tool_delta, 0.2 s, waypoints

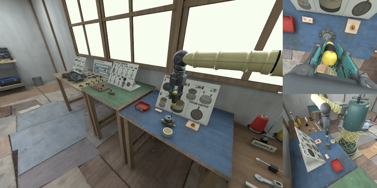R 213 323 592, -1 100 0, 68 0 -73, 31. Base. Camera 550, 0 46 89, 100 0 0

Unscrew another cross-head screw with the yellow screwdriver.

R500500499500499553491 B500500500
